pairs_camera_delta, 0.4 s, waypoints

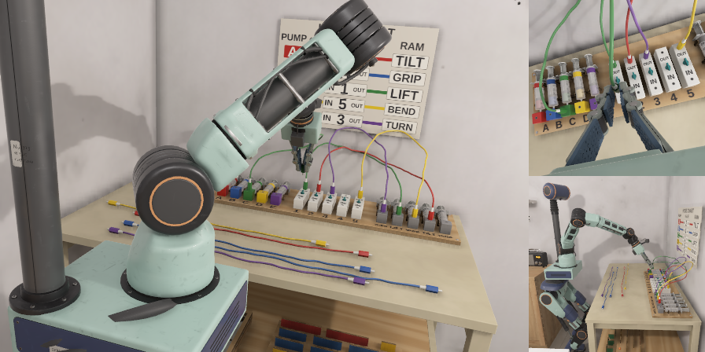R 109 -33 1258, 9 62 78, 96 16 -24, 11. Camera 1295, 7 -95 -31

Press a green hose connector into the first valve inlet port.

position x=-6 y=+51 z=+15 rotation rx=+0.7 ry=-0.4 rz=-0.2 grip=-11
